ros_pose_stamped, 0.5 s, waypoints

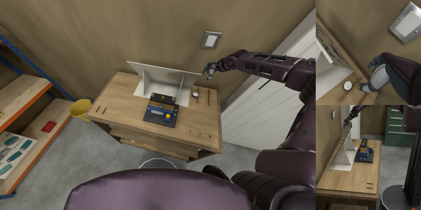R 606 -287 217, -1 13 -99, 100 5 0, 34, tips 13 8 105, 13 71 105, 5 37 62, -8 34 55, -18 33 50. Base. Head 0 57. Camera 121 -3 653, 54 0 -84, 0 -100 0
pose: {position: {x: 0.6064, y: -0.2868, z: 0.2169}, orientation: {x: -0.687, y: -0.724, z: -0.043, w: 0.048}}
gripper: {position: 0.0336}
thumb: {thumb_x: 0.0128, thumb_y: 0.0077, thumb_z: 0.1045}
index: {index_x: 0.0125, index_y: 0.0712, index_z: 0.1053}
middle: {middle_x: 0.0053, middle_y: 0.0366, middle_z: 0.0625}
ring: {ring_x: -0.0081, ring_y: 0.0341, ring_z: 0.0553}
little: {little_x: -0.0177, little_y: 0.0326, little_z: 0.0500}
base: {forward: 0.0000, left: 0.0000, turn_left: 0.000}
head: {pan: 0.001, tilt: 0.997}

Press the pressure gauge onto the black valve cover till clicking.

pose: {position: {x: 0.6079, y: -0.2882, z: 0.0714}, orientation: {x: -0.579, y: -0.811, z: -0.051, w: 0.067}}
gripper: {position: 0.0333}
thumb: {thumb_x: 0.0131, thumb_y: 0.0076, thumb_z: 0.1044}
index: {index_x: 0.0126, index_y: 0.0715, index_z: 0.1052}
middle: {middle_x: 0.0053, middle_y: 0.0366, middle_z: 0.0626}
ring: {ring_x: -0.0082, ring_y: 0.0341, ring_z: 0.0545}
little: {little_x: -0.0175, little_y: 0.0326, little_z: 0.0497}
base: {forward: 0.0000, left: 0.0001, turn_left: 0.000}
head: {pan: -0.001, tilt: 0.997}
